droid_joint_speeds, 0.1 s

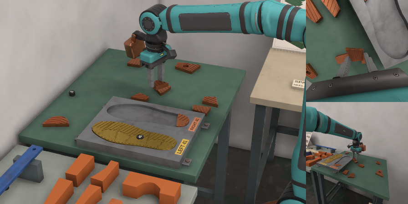R joints 5 -4 106 0 77 7, 615 -52 83, 0 0 -100, 21 98 0, 41. Camera -86 1304 930, 40 -76 -52, -89 -46 -1

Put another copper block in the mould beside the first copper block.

[-0.20, -0.23, 0.22, 0.08, 0.00, 1.84, 0.72]
